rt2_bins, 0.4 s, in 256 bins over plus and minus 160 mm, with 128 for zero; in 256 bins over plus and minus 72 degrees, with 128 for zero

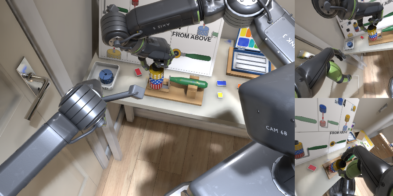R 477 -40 930, 1 -1 -100, -20 -98 1, 37, tips 15 21 124, 24 73 125, 6 73 125, -10 40 65, -21 39 59. L 398 178 975, 0 0 -100, -97 26 0, 60, tips 15 -9 125, 24 -84 125, 6 -84 126, -10 -40 66, -21 -39 60. Base. Camera 39 235 1567, 46 -25 -85, -52 -85 -3

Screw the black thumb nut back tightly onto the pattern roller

0 128 128 128 128 129 209 158 128 128 128 128 128 128 128 128 128 128 128 128 128 128 128 128 128 128 128 128 128 96 128 128 128 128 128 128 128 128 128 128 128 128 128 128 128 128 128 128
